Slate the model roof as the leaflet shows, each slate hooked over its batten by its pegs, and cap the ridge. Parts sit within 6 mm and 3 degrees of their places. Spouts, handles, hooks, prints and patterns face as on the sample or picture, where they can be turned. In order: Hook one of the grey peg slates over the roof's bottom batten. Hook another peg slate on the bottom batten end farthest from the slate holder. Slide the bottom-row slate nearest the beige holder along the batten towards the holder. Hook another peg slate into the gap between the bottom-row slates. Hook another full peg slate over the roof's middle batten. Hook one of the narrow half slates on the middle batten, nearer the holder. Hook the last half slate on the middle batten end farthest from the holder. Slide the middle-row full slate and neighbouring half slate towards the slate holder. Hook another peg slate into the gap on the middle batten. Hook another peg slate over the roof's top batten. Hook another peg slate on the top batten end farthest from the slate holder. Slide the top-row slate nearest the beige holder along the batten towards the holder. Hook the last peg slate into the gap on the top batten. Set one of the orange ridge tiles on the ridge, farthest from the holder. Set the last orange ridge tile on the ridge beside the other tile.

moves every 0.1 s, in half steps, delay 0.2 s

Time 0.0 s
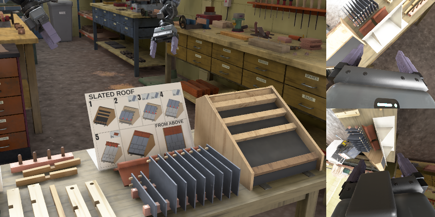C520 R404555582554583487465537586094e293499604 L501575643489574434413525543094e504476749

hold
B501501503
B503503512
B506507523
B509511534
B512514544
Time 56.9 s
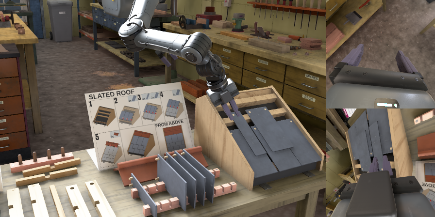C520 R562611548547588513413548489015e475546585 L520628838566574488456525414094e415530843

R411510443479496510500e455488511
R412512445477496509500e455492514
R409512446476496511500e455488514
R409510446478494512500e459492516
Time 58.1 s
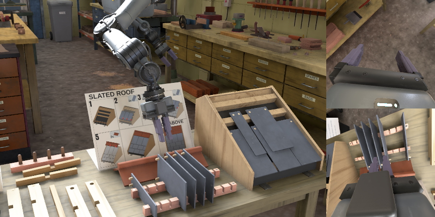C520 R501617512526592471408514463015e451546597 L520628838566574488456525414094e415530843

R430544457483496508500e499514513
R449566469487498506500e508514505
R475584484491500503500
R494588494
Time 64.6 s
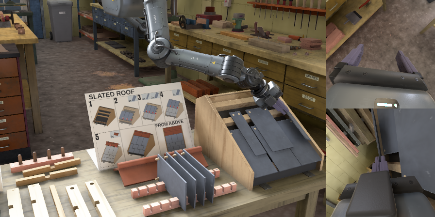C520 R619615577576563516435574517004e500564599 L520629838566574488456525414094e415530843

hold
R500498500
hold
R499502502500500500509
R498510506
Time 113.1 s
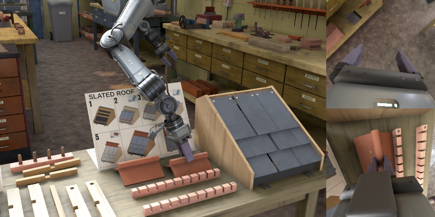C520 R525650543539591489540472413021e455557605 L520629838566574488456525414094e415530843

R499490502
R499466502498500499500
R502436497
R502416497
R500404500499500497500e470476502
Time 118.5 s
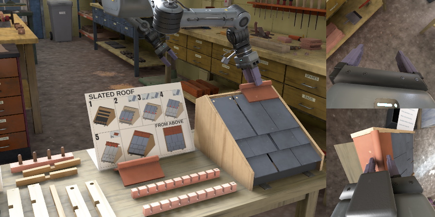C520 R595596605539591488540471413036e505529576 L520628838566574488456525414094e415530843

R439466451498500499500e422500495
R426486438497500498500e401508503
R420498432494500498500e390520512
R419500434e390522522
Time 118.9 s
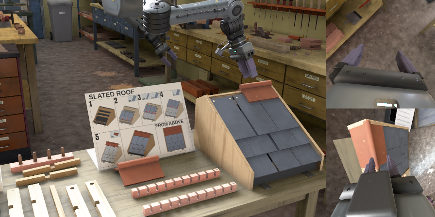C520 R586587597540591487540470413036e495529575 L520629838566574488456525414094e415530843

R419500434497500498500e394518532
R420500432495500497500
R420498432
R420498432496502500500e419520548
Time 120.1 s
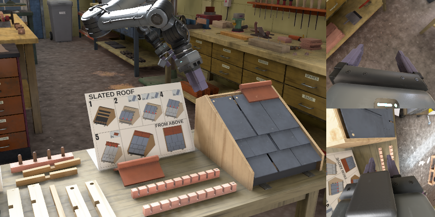C520 R532588553544587479538461416036e439536600 L520628838566574488456525414094e415530843

R421562471503500502500e490538541
R424570477503500502500e494536539
R427574484503500502500e492522531
R427572484505500503500e493510522
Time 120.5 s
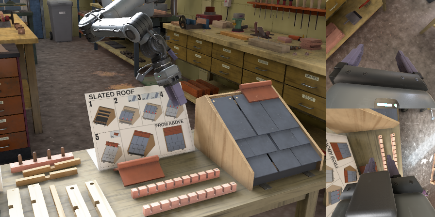C520 R514600545544588481539463416036e434542610 L520629838566574488456525414094e415530843

R426572481
R428572479503502502500e506518513
R425574483505502503500e515524507
R427572484505500503500e512514496
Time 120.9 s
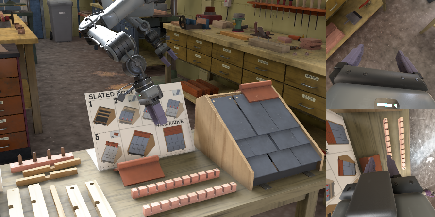C520 R498616541542589484539466415036e433545615 L520628838566574488456525414094e415530843

R437574483502500504500e512506489
R448578485502500504500e518508483
R468568491e523512484
R487552499
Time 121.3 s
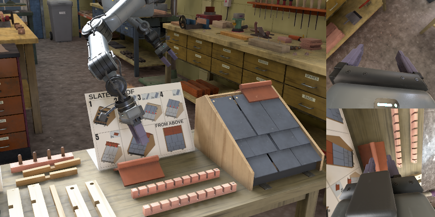C520 R483633537540591487540470413036e436549615 L520628838566574488456525414094e415530843

R497530501
R500512500
hold
hold
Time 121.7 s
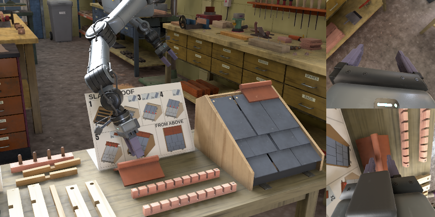C520 R480643537540591488540470413036e440551612 L520628838566574488456525414094e415530843

R500502500
R500516500
R500528500
R500532500
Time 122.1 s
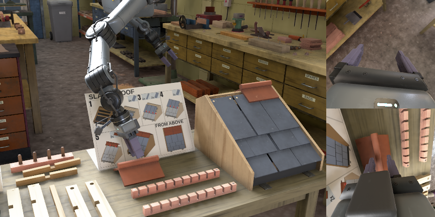C520 R480643536540591487540470413036e440551612 L520628838566574488456525414094e415530843

R500530500
R500518500
hold
hold
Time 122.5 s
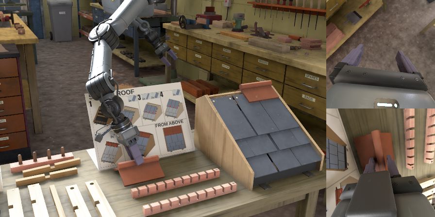C520 R480650537540591487540470413036e443553610 L520628838566574488456525414094e415530843

R500500500502500501464
hold
R500500500500500500500
hold
hold
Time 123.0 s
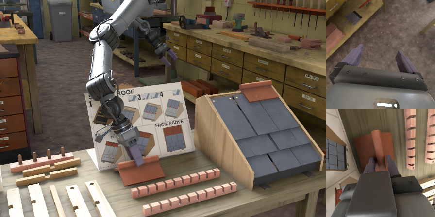C520 R480650537540591488540471413036e444553610 L520628838566574488456525414094e415530843

hold
R500498500
R500478500
R500450500
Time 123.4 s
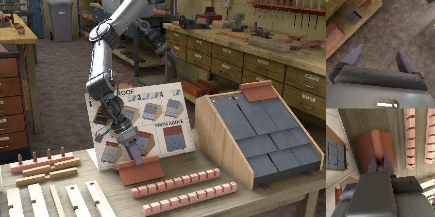C520 R480650536540591488540471413021e443553610 L520629838566574488456525414094e415530843

R502424497
R506408502
R521404511e471482519
R539408521
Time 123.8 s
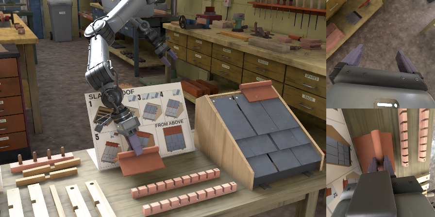C520 R480638537539591488540471413021e439550612 L520628838566574488456525414094e415530843

R558414528
R565418532
R567420533
R568422535
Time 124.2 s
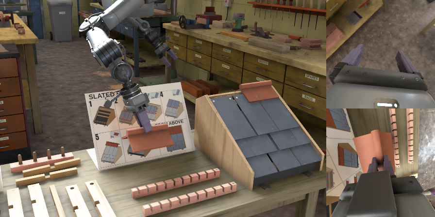C520 R489619542539591488540471413021e433547616 L520628838566574488456525414094e415530843

R569422533e496480483
R571422534e494466472
R572424537
R572428539e505464463
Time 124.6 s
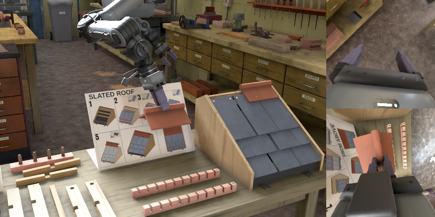C520 R504602550539591488540471413021e432544615 L520628838566574488456525414094e415530843

R581442545e508460458
R585462553e520476458
R588482559
R587496564
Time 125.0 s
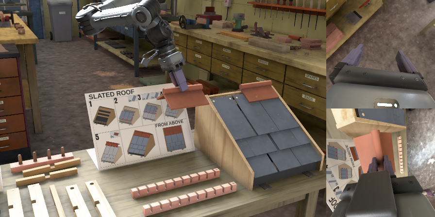C520 R521588559539591488540471413021e432535607 L520628838566574488456525414094e415530843

R586502565
R586502563
R586502563e564496449
R586504563e568480442
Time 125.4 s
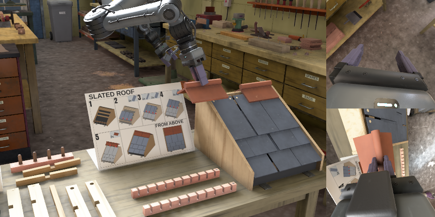C520 R540588574539591488540471413021e442537598 L520628838566574488456525414094e415530843

R576512559e570488450
R564522548e566504469
R538530529
R512530510e509530513
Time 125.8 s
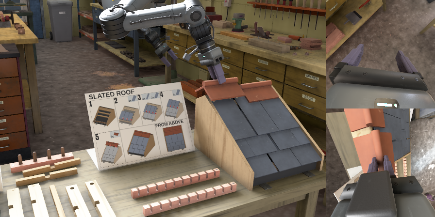C520 R558591587539591488540471413021e457535586 L520629838566574488456525414094e415530843

R498518499
R498504499
R501498498
hold
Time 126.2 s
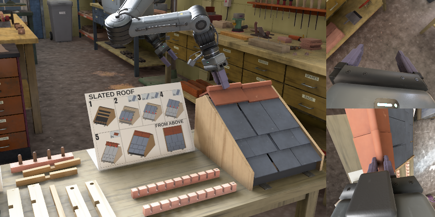C520 R561596589539591488540471413021e462540587 L520628838566575488456525414094e415530843

hold
R500502500
R501506498499500497500
R501508498
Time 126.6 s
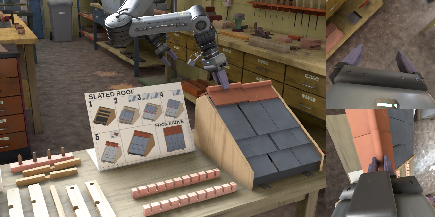C520 R561596589539591488540471413021e462540587 L520628838566574488456525414094e415530843

R500506500
hold
hold
hold
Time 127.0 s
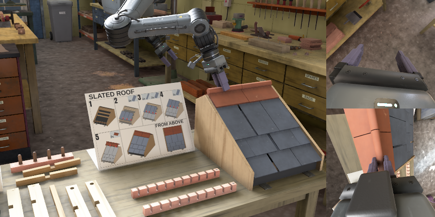C520 R561598589540591488540471413021e461541588 L520628838566574488456525414094e415530843

R500502500500500500540
R500502500500500500540
R498500499500500500540
R498500499500500500540
R501500498500500500540
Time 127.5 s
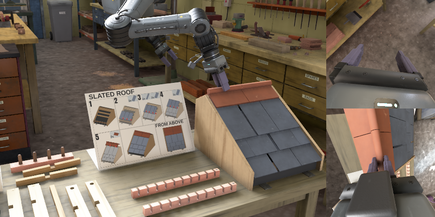C520 R561598589540591488540471413021e461541588 L520628838566574488456525414094e415530843

R500500500500500500540
R500500500500500500533
hold
hold
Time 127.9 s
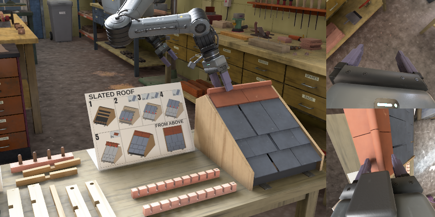C520 R561598589540591488540471413061e461541588 L520629838566574488456525414094e415530843

hold
R500496500
R500476500
R495456497
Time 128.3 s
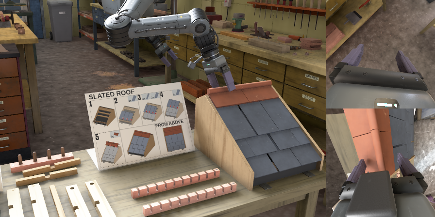C520 R561598589540591488540471413093e461541588 L520628838566574488456525414094e415530843

R475448479
R451452459500500500500
R430464446
R421476437
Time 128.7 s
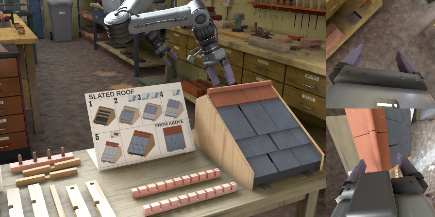C520 R559590587540591488540471413093e460537586 L520628838566574488456525414094e415530843

R424480437
R431482441
R447486456
R465492470
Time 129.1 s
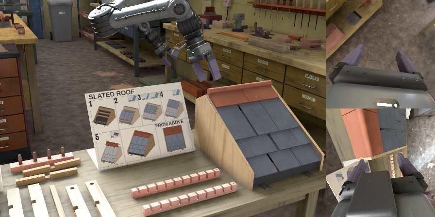C520 R543584574540591488540471413093e445534593 L520628838566574488456525414094e415530843

R484496485
R496498495
R500500500
hold
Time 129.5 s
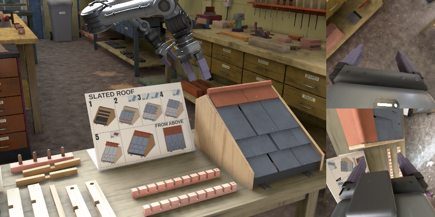C520 R534581567540591488540471413093e439532597 L520628838566574488456525414094e415530843

hold
hold
hold
hold
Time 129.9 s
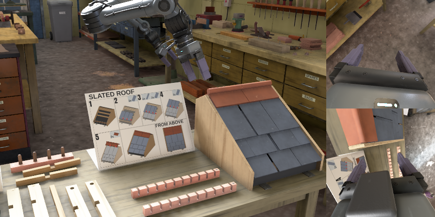C520 R534581567540591488540471413093e439532597 L520628838566574488456525414094e415530843

hold
hold
hold
hold
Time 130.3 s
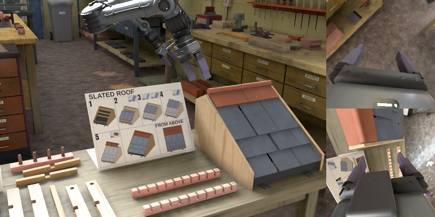C520 R534581567540591488540471413093e439532597 L520628838566574488456525414094e415530843

done
